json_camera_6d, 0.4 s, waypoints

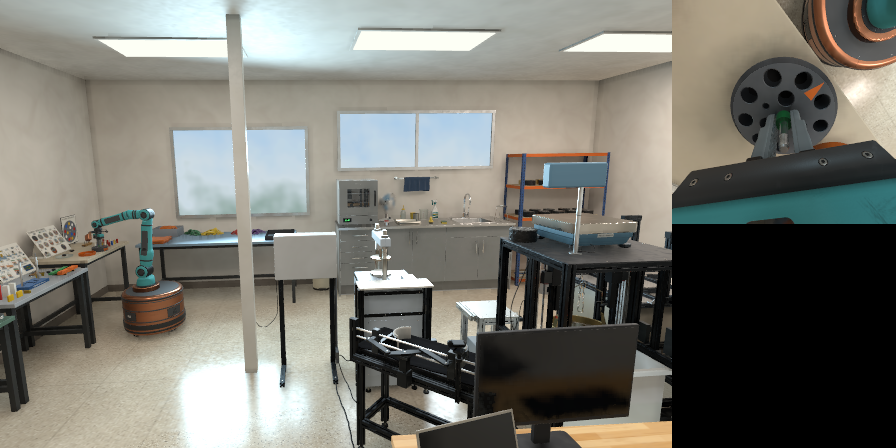R -2463 221 4105, 1 99 16, 90 6 -43, 19. Base. Camera 897, -1 -99 -16
{"arm": {"position": [-2.463, 0.221, 4.105], "rotation": [0.430, -0.148, 0.891, 0.903, 0.058, -0.426], "gripper": 0.019}, "base": [0.000, 0.000, 0.000]}

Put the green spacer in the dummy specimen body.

{"arm": {"position": [-2.463, 0.222, 4.105], "rotation": [0.430, -0.148, 0.891, 0.903, 0.059, -0.426], "gripper": 0.032}, "base": [0.000, 0.000, 0.000]}
